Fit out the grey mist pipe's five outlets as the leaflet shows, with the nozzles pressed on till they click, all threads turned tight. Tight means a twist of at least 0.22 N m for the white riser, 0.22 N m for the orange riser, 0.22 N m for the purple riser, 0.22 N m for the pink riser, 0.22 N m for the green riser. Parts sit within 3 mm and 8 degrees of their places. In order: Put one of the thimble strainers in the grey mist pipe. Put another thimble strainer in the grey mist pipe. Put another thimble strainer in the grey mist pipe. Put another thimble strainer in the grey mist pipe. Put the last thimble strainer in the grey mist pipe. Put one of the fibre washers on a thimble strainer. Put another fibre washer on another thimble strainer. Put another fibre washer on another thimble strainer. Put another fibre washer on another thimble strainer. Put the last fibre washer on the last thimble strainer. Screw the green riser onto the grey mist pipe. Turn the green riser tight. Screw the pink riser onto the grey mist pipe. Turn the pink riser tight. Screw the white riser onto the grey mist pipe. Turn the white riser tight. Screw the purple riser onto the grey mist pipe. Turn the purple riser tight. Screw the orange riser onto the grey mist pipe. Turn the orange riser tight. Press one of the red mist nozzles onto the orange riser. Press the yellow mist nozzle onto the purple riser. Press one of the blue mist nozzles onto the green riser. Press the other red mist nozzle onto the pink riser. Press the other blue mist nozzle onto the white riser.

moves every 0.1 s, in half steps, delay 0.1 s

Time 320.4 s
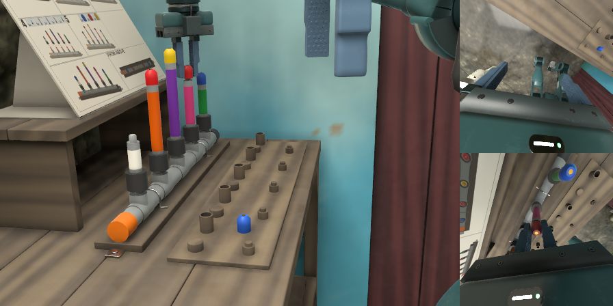C517 R472542521500600500587500549021e547494528 L515515351499600500497500600110e557479292

R500542500
hold
hold
R500520500
R500510500
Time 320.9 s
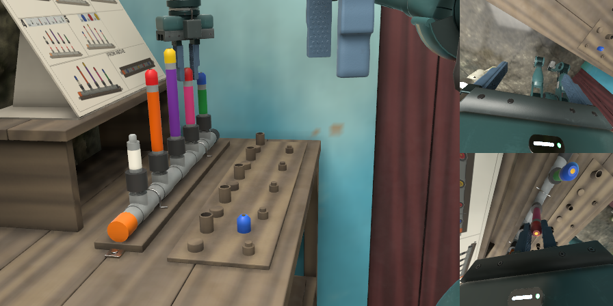C517 R472544521500600500587500549021e547495528 L515515351499600501497499600110e557479292

R500504500
R500498500
R500496500
R500494500
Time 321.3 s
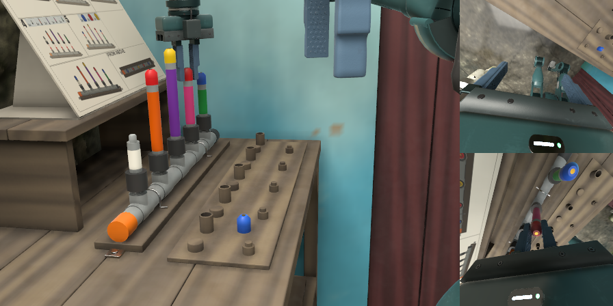C517 R472544521500600500587499549021e547495528 L515515351499600500497500600110e557479292

hold
hold
R500494500500500500519
hold
hold
